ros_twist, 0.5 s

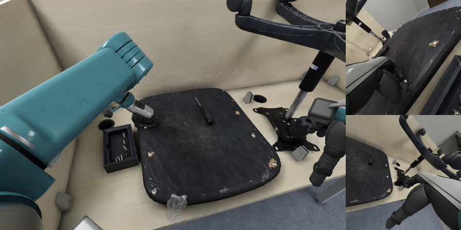R 426 -85 345, 0 0 -100, 100 0 0, 96, tips 15 -12 123, 21 106 124, 4 106 125. L 507 387 65, 1 0 -100, -51 86 -1, 5, tips 18 -32 105, 18 -61 106, 6 -43 73. Camera 147 42 596, 62 37 -69, 51 -86 0

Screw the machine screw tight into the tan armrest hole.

right_twist: {linear: {x: 0.000, y: 0.000, z: 0.000}, angular: {x: 0.00, y: 0.00, z: 0.00}}
right_gripper: {position: 0.096}
right_thumb: {thumb_x: 0.000, thumb_y: 0.000, thumb_z: 0.000}
right_index: {index_x: 0.000, index_y: 0.000, index_z: 0.000}
right_middle: {middle_x: 0.000, middle_y: 0.000, middle_z: 0.000}
left_twist: {linear: {x: -0.004, y: 0.007, z: -0.001}, angular: {x: -0.01, y: 0.01, z: 2.09}}
left_gripper: {position: 0.007}
left_thumb: {thumb_x: 0.000, thumb_y: 0.009, thumb_z: 0.003}
left_index: {index_x: -0.001, index_y: -0.010, index_z: 0.005}
left_middle: {middle_x: -0.001, middle_y: 0.000, middle_z: 0.006}
